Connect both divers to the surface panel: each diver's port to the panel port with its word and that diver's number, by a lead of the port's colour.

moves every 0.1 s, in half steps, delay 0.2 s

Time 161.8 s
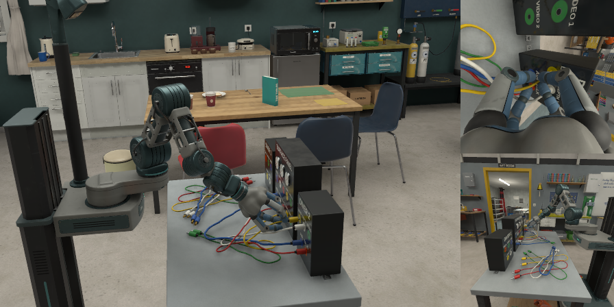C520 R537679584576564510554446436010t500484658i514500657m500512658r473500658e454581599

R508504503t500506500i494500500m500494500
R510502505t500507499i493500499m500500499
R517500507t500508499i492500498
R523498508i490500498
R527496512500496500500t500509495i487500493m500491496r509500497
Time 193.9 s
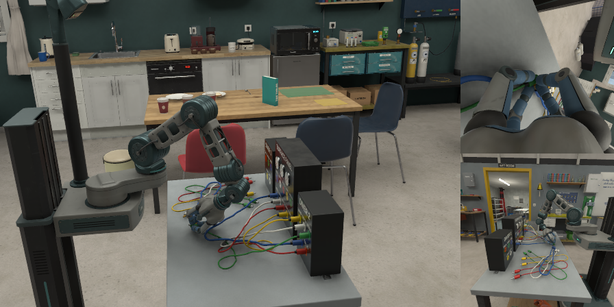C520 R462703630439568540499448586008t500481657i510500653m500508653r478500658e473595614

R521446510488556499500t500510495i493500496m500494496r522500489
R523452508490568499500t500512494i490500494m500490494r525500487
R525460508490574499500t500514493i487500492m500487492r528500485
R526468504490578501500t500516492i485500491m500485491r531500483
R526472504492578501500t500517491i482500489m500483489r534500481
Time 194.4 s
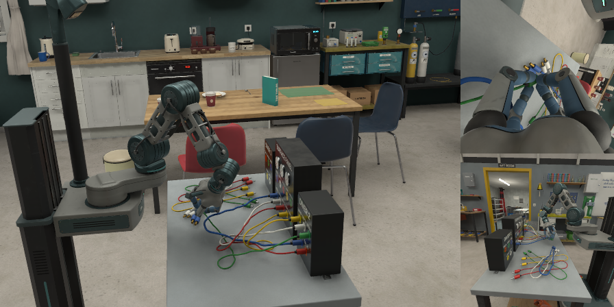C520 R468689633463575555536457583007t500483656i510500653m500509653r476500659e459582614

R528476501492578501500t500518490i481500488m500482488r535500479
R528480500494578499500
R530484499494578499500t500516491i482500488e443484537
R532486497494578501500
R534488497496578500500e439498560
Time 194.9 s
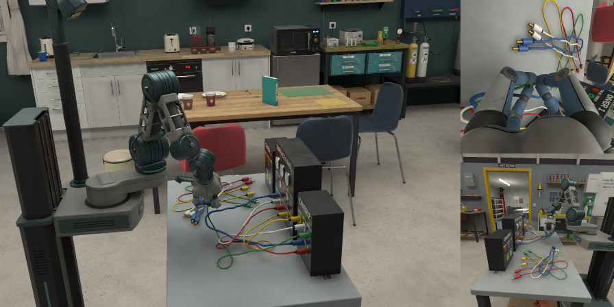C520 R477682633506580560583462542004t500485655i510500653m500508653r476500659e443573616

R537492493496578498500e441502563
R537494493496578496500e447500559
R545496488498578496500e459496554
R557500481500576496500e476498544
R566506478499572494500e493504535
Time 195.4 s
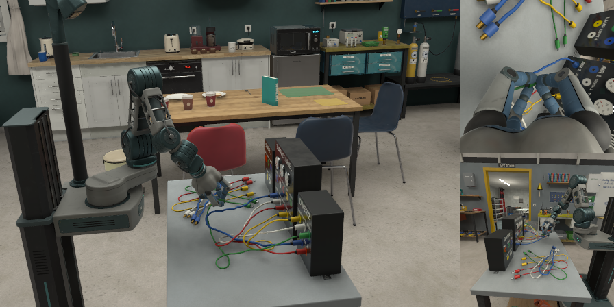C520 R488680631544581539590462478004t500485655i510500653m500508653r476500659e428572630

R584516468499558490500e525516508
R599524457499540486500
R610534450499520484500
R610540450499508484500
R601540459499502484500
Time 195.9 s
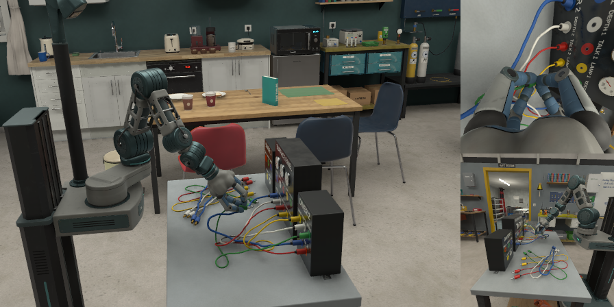C520 R509683622564576512564456437004t500485655i510500653m500508653r476500659e431575635

R588538468499500484500
R570534480497500488500
R553526491497500490500
R538514501
R524504502t500510494i489500493m500489493r528500485
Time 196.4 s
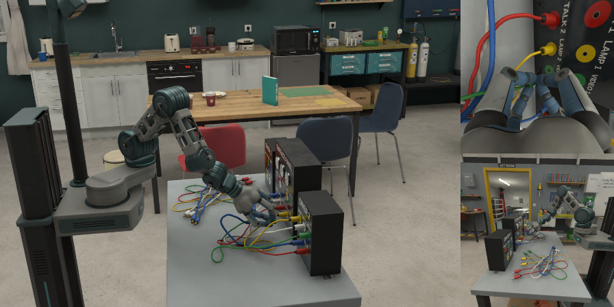C520 R532693613572568510557449436004t500486655i510500653m500508653r475500659e450588622

R516500501t500505498i497500498m500497498r520500491
R510500501
Ri496500498
hold
hold
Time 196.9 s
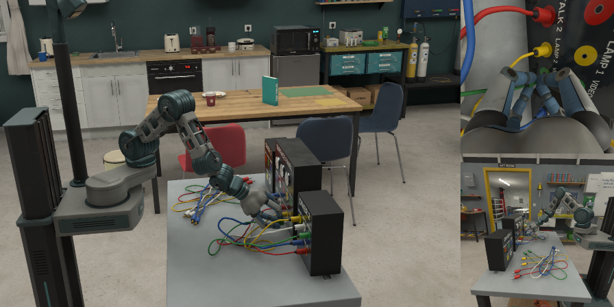C520 R537694614574567509556447436006t500485656i511500653m500510653r475500660e454591622

hold
hold
hold
R508500505500494500500t500510495i489500494m500490494r527500486
R515498509500490500500t500511494i488500493m500489493r528500485
R517498507i488500493m500488493r529500485
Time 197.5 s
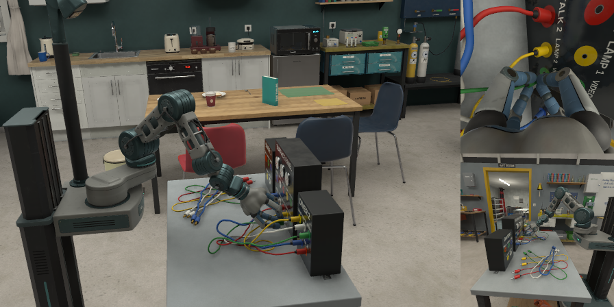C520 R537694614574567509556447436006t500485656i511500653m500510653r475500660e454591622

R514498503
R512500501500500502500
R512500501
R510498501500500504500
R510496501498500504500t500513493i484500490m500485490r533500481
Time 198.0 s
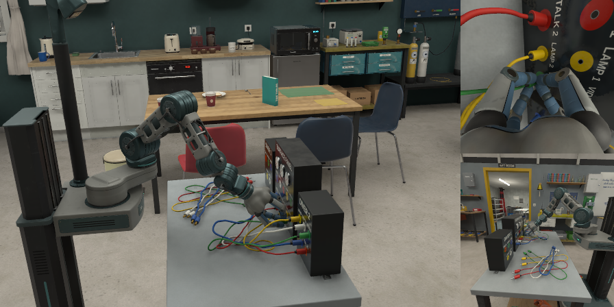C520 R541693615573567512559448438004t500486655i510500653m500509653r475500660e456592622

R510496501t500516491i480500487m500481487r537500478
R508498501500500500500t500519489i476500484m500477484r541500474
Rt500521487i473500480m500474481r545500470
Rt500523485i470500476m500471477r548500465
R506498499500498500500t500524483i467500472m500469473r551500461
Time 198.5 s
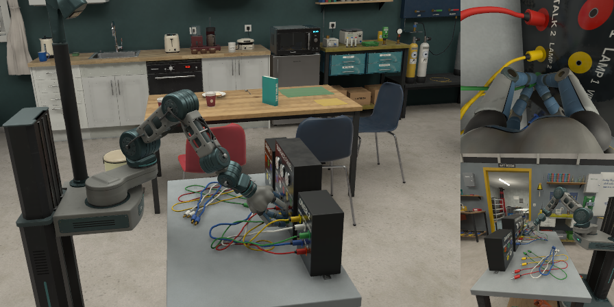C520 R542693615571570512561449439002t500487655i510500653m500508652r475500660e457591623

R508498497499494506500t500525482i466500471m500468471r552500459
R512496497499492508500i466500470
R512496501498504504500r552500458
R512498505498516498500
R510500503499510488500
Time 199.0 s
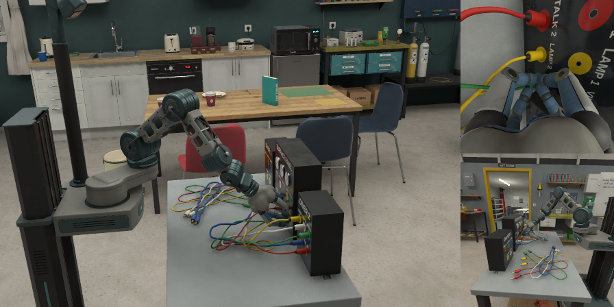C520 R542693616567573514565452441000t500488654i509500653m500507652r475500659e458591623

R508504497503496484500t500519488i473500479m500475480r543500472
R504502496t500507496i490500494m500491494r516500493
R502500496500496498500t500499500i501500500m500501500r499500500
R500498498498500502500t500497500i503500500m500503500r497500500
Rt500495500i504500500m500504500r496500499
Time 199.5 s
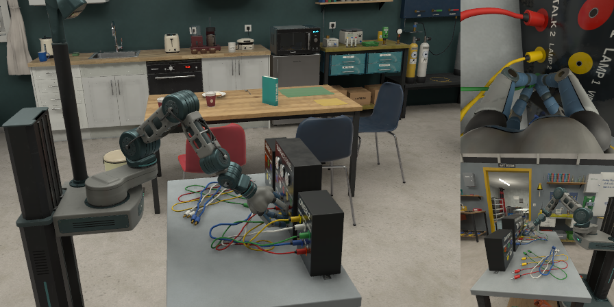C520 R542694616571569513560449438001t500488654i510500653m500508652r474500660e458592623

Rt500490502i509500502m500511502r498500498
Rt500487503i511500503m500512503r500500497
R500498500t500487503i510500503m500512504r503500498
R498494500t500494502i507500502
R496484498500500498500t500500501i506500502m500507503r503500500
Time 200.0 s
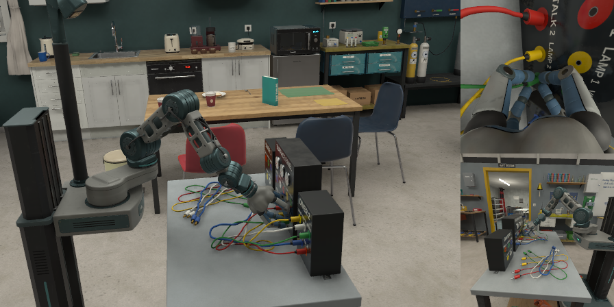C520 R543693615571570512560450438021t500477656i519500655m500518654r470500658e457591623

R492476499t500505500i499500502m500500502r505500500
R481478494501502494500t500506500i498500501r505500500
R467490491501504492500t500506500i496500501m500496501r505500500
R461508491501504490500t500505500i495500500m500495500r505500500
R463524495501504492500t500506500i495500500m500495500r505500500
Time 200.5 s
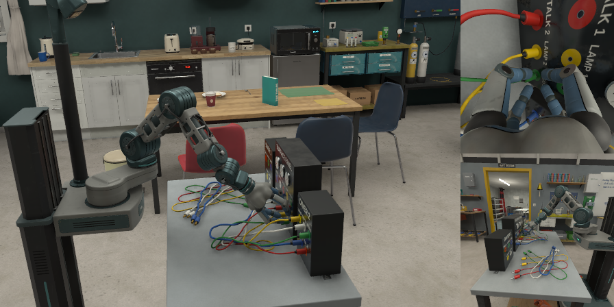C520 R540689615572568512559448438029t500475658i523500658m500523657r475500657e454589623

R476538496t500506500i494500500m500494500r505500500
R488542497t500506500i494500500m500495500r505500500
R498536500t500506500i495500500m500495500r505500500
R502526500t500504501i494500500m500494500r505500500
R504516500t500503501i494500500m500495500r505500500
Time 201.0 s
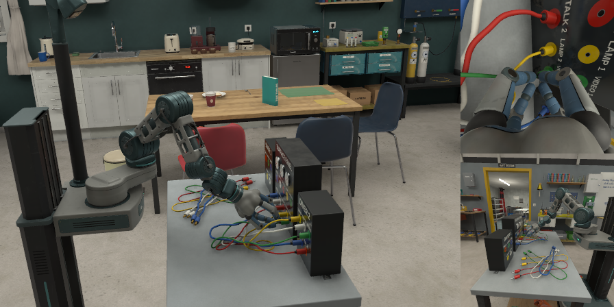C520 R533695613576564510554446436011t500485657i516500658m500516658r482500658e453592618

R506510497t500502502i494500500m500494500r506500500
R508506497t500503501i492500499m500494499r507500499
R512504499t500505500i491500498m500493499r508500499
R516502501t500506500i490500498m500492499r510500498
R522498502t500502499i489500497m500491498r508500497
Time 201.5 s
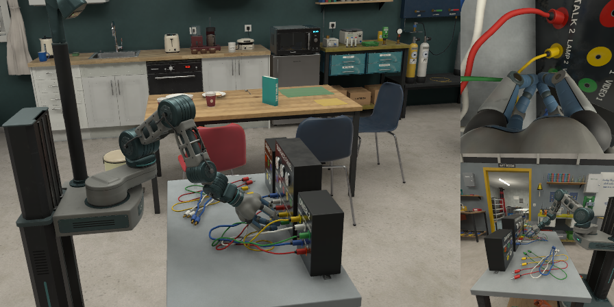C520 R534698614576564511554446436000t500492658i513500660m500511659r485500660e455595617

R528492503500496498500t500510494i483500491m500485492r517500491
R537492505500492496500t500524485i464500475m500466476r536500476
R545492504500486496500t500535475i451500456m500453458r549500458
R549492504500486496500t500538471i448500451m500450452r552500452
R549490506499496494500
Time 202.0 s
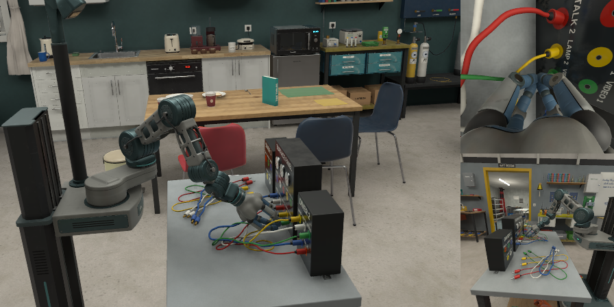C520 R534698614574566513557447437000t500491659i510500660m500509660r487500660e456594617

R547486510499512492500
R547488514497526492500
R547490514497530492500
R547494510497516490500
R541502506499498492500
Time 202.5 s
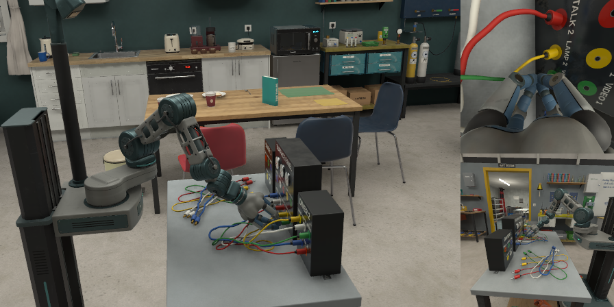C520 R535698614573567510556448435000t500492659i509500660m500508659r488500660e456593620

R538502503499488494500
R536500501499486494500e509520485
R534498501499490494500
R534498503
hold
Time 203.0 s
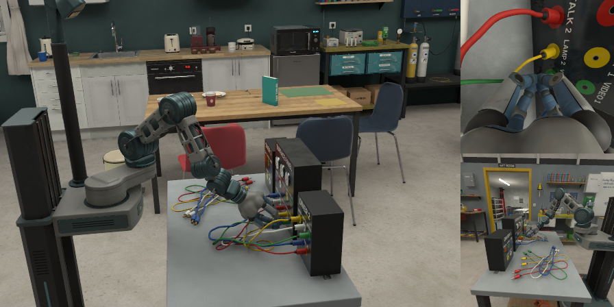C520 R536697614575566509554447435000t500492659i509500660m500508659r488500660e456594620

hold
R520500502t500533475i454500458m500456459r547500459
R506500501t500513488i476500480m500478481r525500480
R500500500t500488498i507500495m500508496r496500495
R496498500t500480500i519500498m500520499r484500498
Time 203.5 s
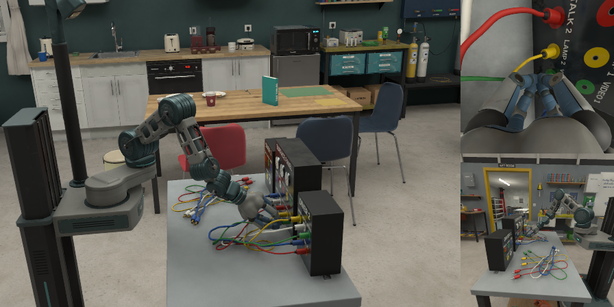C520 R535697614575565510555446436000t500492659i509500660m500508659r488500660e455594619

R490492499t500478501i520500499m500522500r483500499
R480484498500500502500t500480501i515500501m500517501r485500501
R468472501499498516500t500487500i506500501m500506501r494500501
R459462514497498530500
R450452545495496539500t500498500r501500500
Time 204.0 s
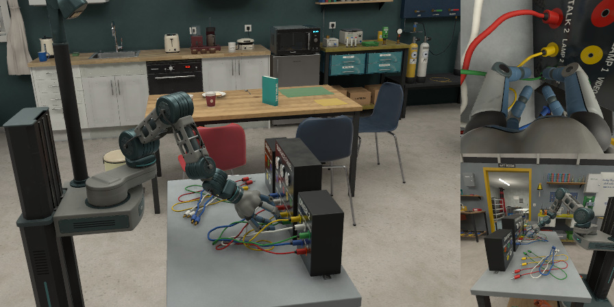C520 R532695614575565510555447436041t500469657i528500657m500529657r472500657e453592619

R447448579495494539500t500505501i499500500m500499500
R455456606495490531500t500507501
R467468621496486522500
R477480629497484512500t500504500
R483488630499484506500
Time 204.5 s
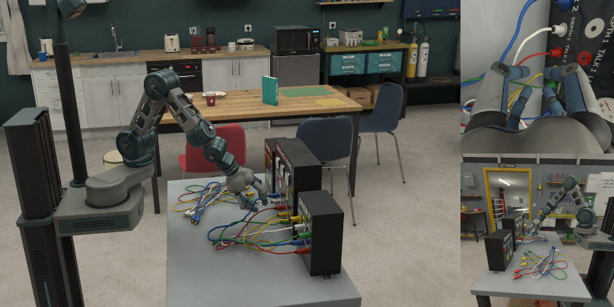C520 R519684631553584511572462442040t500469658i528500658m500528658r472500657e441576638

R487496630500482500500
R493504629502482496500e484508552
R497512629503484492500
R497520627503484490500
R500532612505486486500
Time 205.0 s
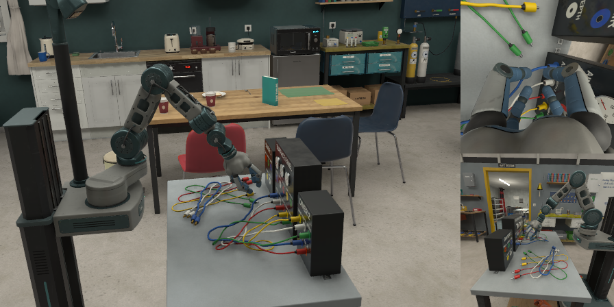C520 R516683666549585518581464454037t500472658i528500658m500528658r472500657e435575654

R500542592507490483500
R500546562507494483500
R499542534507498485500
R499528512505500491500
R500512502504500496500
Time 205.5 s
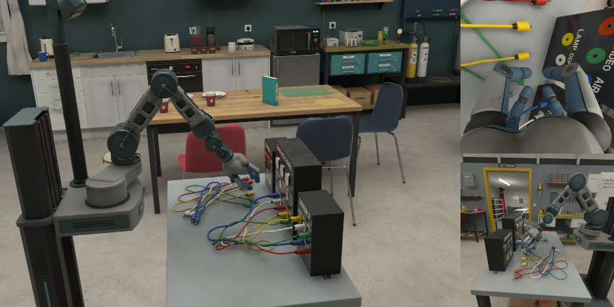C520 R516692690557578526580455460037t500472658i528500658m500528658r472500657e439581665

hold
hold
hold
R499504514503502494500
R499510530505504488500
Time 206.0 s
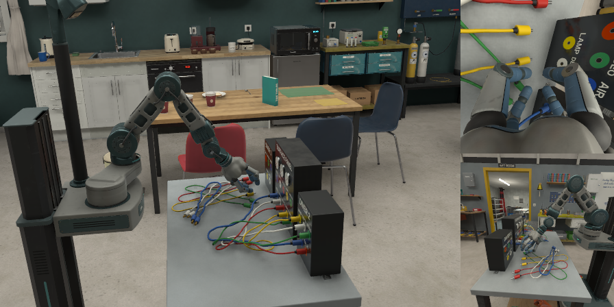C520 R516695691560575528578453459037t500472658i528500658m500528658r472500657e441584665

R497526538507504485500
R497538532507502485500
R498540520
R499534508502500496500
R500526502
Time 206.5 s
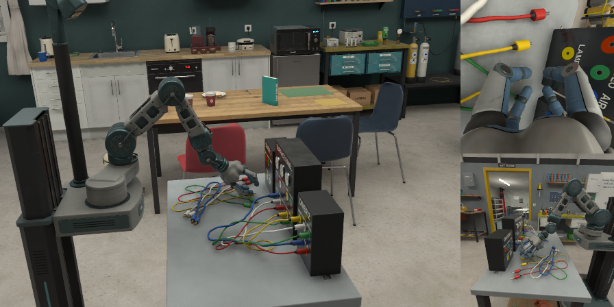C520 R516701699567567530572448455037t500472658i528500658m500528658r472500657e444589670

R500516500
R500508500
R498506498t500506500i493500500m500493500r505500501
R498508498t500511500i487500500m500487500r511500501
R498510496r511500501
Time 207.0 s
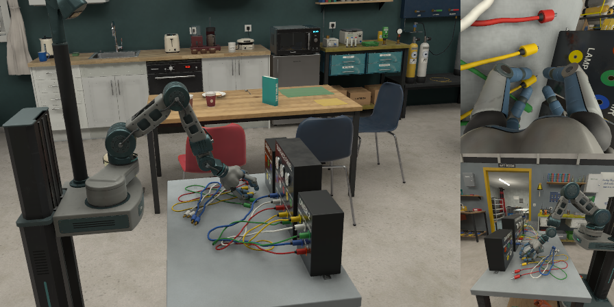C520 R516705699568566530572447454036t500473657i528500658m500528658r473500657e448594671

R496508498t500506497i491500496m500491496r508500496
R496510498t500515493i483500491m500483491r519500490
R498512500t500520490i478500487m500478487r527500485e494510501
Ri482500490m500482490e496506500
R498510500m500486492r526500487
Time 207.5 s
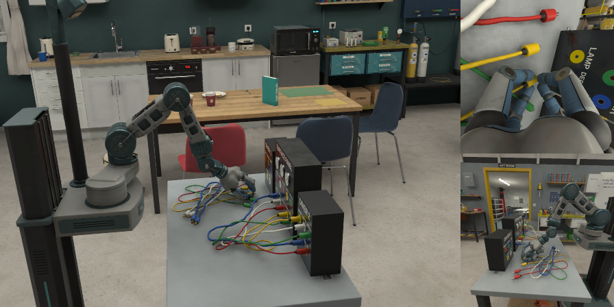C520 R515706699569566530571447454012t500479658i511500654m500511654r479500657e448595671

R498510500i486500492
hold
hold
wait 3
R498496498497500506500t500520490i484500490m500484490r528500485
R498482496495500512500
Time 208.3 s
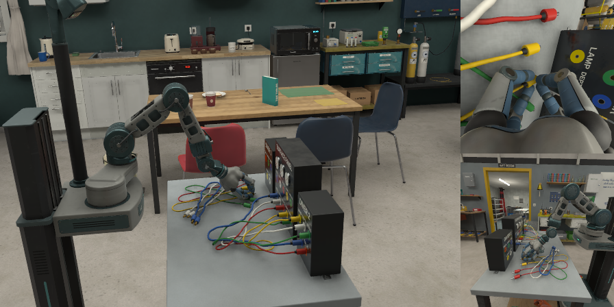C520 R515706699569566530571447454011t500480658i509500654m500509654r479500658e447595671

R499460488493502517500t500521490r529500484
R500442476492502519500t500516493i490500494m500490494r522500489
R498432458492502521500t500514494i493500496m500493496r519500491
R497430440492504521500t500516493i490500495m500490495r522500490
R497432420492508521500t500517492i488500493m500488493r525500488
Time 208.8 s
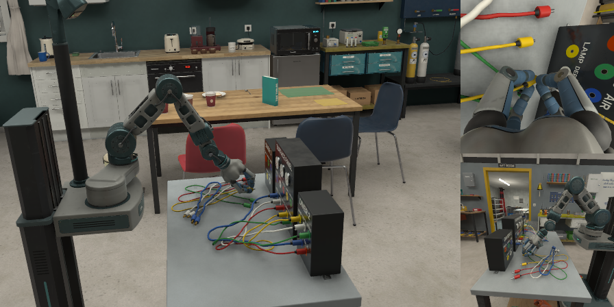C520 R515697695560576526577454457010t500480658i509500654m500509654r478500658e442587670

R498438406494510519500t500519490i485500491m500485491r527500485
R501446396495512514500t500520489i483500489m500483489r530500483
R502456391497514510500
R504464389499514508500t500519490
R508468387498514504500
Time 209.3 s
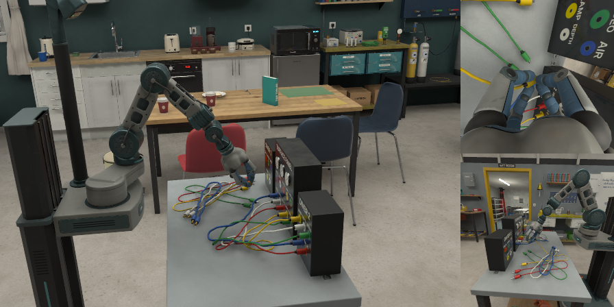C520 R514681672549585517580463452009t500481658i509500654m500509654r478500659e432575660

R514474384500516500500
R520480386502516496500
R530488391503514488500e514508459
R541494396502512480500
R549502419504508474500
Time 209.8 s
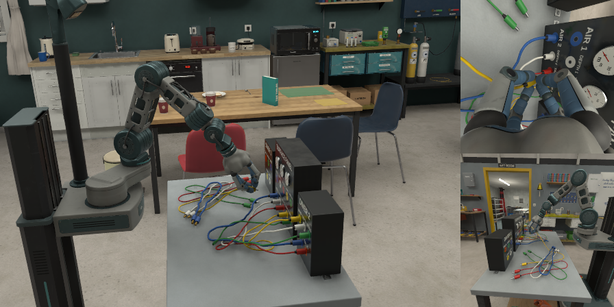C520 R517674642551585511573464442009t500481658i509500654m500509654r478500659e431571650

R559508443503506468500
R552512471503504470500r531501482
R539510490502502476500
R530506501501500486500
R524502504t500516493i487500492m500487492r528501485
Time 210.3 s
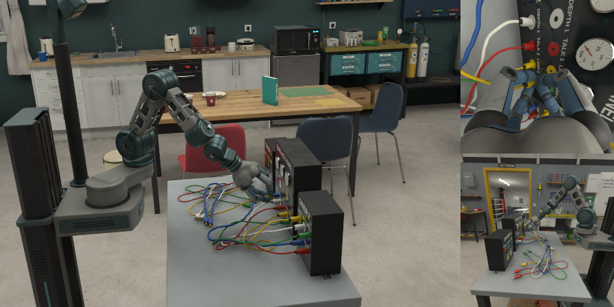C520 R531675626571570509558450436009t500481658i509500654m500509654r478500659e440576638

R514498505t500511496i494500497m500494497r520501490
R506500501500500498500t500509497i496500498m500496498r518502492
R504500502i496500498r518502492
Rt500510495r518502491
Rr519502491
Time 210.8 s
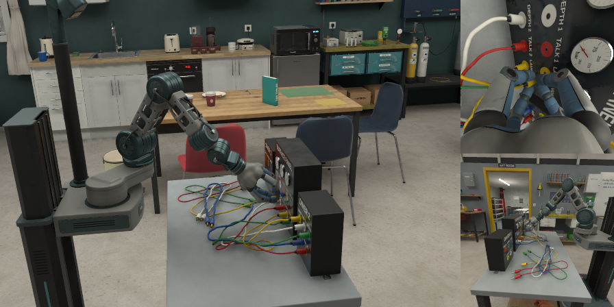C520 R535676627574567509556447436011t500480659i510500654m500510654r477500659e443579636

Rr519502491
Rr519502491
Rr519502491
R502500500t500511495i493500496m500493496r521502490
R510498503500498502500t499512494i491500495m500491495r523502488
R519494506500496504500r523502488
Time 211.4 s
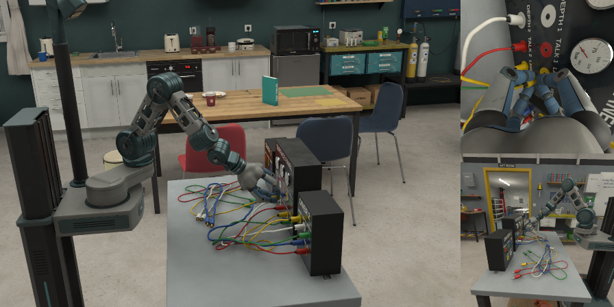C520 R536676627574566509556447436011t500481658i510500655m500510654r477500659e444579636

R520494504r523502488
R514498503500498502500t499513494i491500494r524503487
R512500503i490500494m500490494r525503487
R510500503500500502500m500489494r525503487
R510498501498500504500t499514494i489500494r525503487
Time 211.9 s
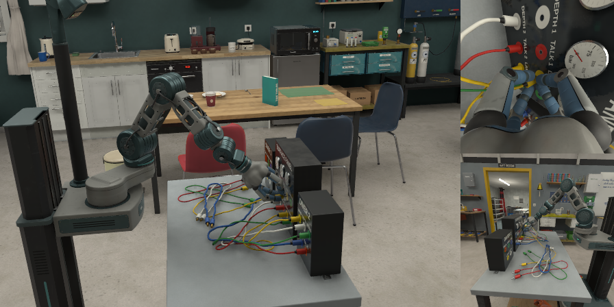C520 R540675628572568511558448437010t500481658i510500654m500510654r477500659e446579636

R512496501499500506500t499515493i487500492m500487492r528503485
Rt499518491i484500490m500484490r531503482
Rt499520489i481500487m500481487r534503479
Rt499522488i478500485m500478485r537503476
Rt499524486i475500482m500475482r540503473
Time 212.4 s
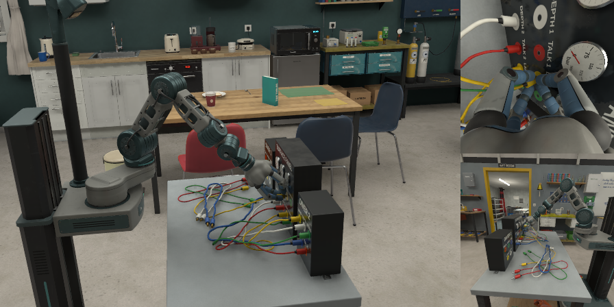C520 R541675628570571511560450437009t500481658i509500654m500509654r478500659e447579637

Rt499528483i471500476m500471476r545503467
R510498499498494504500t499528483r545503467
R514496499499490508500t499527483i470500476m500470476r545503466
R514496501499502506500t499528483i470500475m500470475r546503465
R513498507500516500500t499529482i469500474m500470475r547503464
R510502505501508490500t499529482r547503463
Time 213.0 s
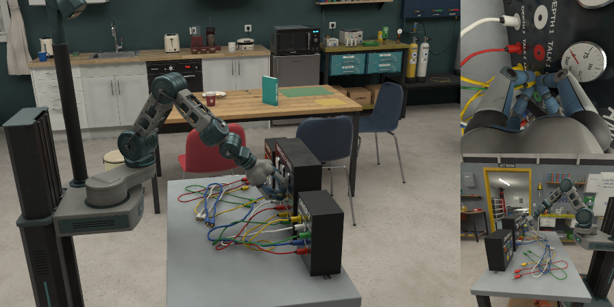C520 R541675628567573512564452440007t500482657i508500653m500508653r478500659e448579636

R508504499501494484500t499522487i475500481m500476482r538502475
R504504498501492492500t500508497i491500495m500491495r514501494
R502500498500496502500t500499500i501500500m500501500r499500500
Rt500497500i503500500m500503500r497500500
R500500498t500495499i504500499m500504499r496500499
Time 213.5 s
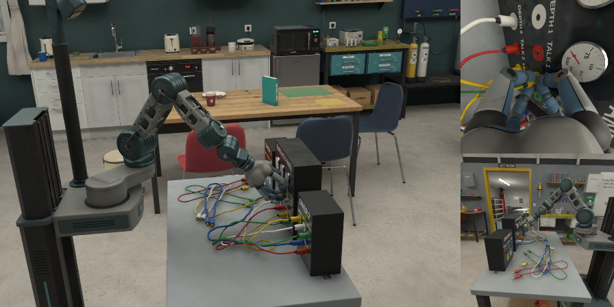C520 R542675629571569511559449437008t500482657i509500653m500509653r477500659e447580637

R500498498t500493499i511500501m500514502r495500498
R500492498t500493499i511500502m500518503
R498482498500500498500t500496500i511500503m500520505r500500499
R494474497500500496500t500504501i501500503m500509506r506500500
R482476496499500494500t500504501i499500502m500505505r505500500
